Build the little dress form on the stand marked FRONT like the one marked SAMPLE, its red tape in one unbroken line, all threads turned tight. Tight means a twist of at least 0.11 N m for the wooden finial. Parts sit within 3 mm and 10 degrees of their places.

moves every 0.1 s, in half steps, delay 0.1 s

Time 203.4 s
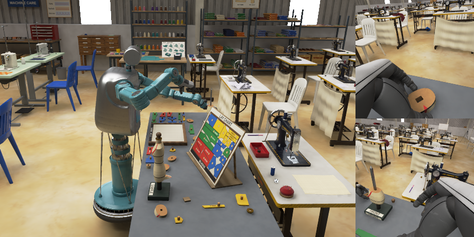C519 R516630747500581558600499502041t515508625i515585626m506543574e448620667 L579710854539582458426501433031t516486624i515423626m506456574e472663879

Lt499496500i500506500
Lt500496500i500506500
Lt500495500i500506500
Lt499499500i500502500
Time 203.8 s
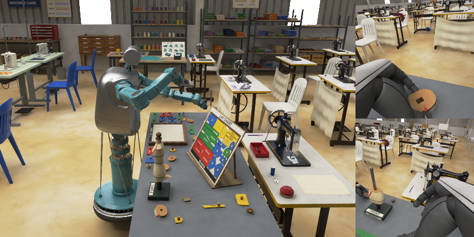C519 R516630747500581558600499502041t515508625i515585626m506543574e448620667 L579710855539582458426501433026t516483625i515429626m506456574e472663879

L500502500t499495499i500505499m500500499
Lt500490498i501509497m500500497
Lt500487498i502512497
Lt499489498i501509498m500500497
Lt499493499i500505499m500500497
Lt499492499i500507499m500500497
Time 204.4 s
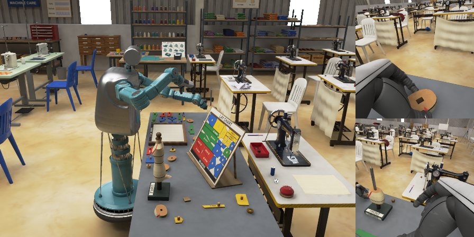C519 R516630747500581558600499502041t515508625i515585626m506543574e448620667 L579710854539582458426501433024t516483624i516430625m506456571e472663879

Lt499491499i501508499m500500497
L500500500t500489499i502510498m500500497
L500490500t499491499i501509498m500500497
L500476500t500492499i501508498m500500497
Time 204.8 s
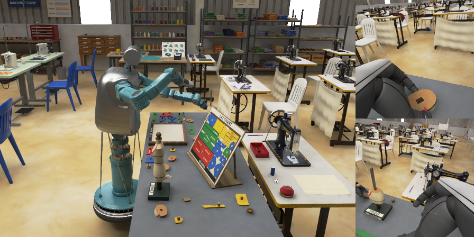C519 R516630747500581558600499502041t515508625i515585626m506543574e448620667 L579710855539582458426501433024t516482624i515430625m507456567e472663879

L498448496t500495499i500505499e503480518
L496426492500502500500m500499499e505472525
L493406484500508500500m500499500e505468528
L490396478499516502500i501505499m500500501e505464528
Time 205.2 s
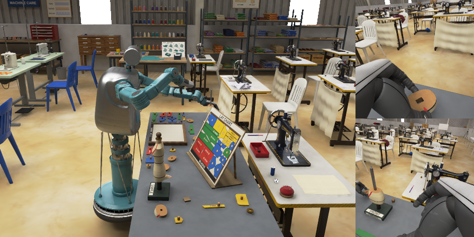C519 R516630747500581558600499502041t515508625i515585626m506543574e448620667 L579700854540582458426502433025t515483624i515430625m507456564e473659883

L488390471500524500500e506458526
L487392466500530500500t501493499i501507499e509456521
L489396464499534502500t501492499i501508498m500500499e512454513
L491396464497536500500t501490499i501509498m500499498e516452506
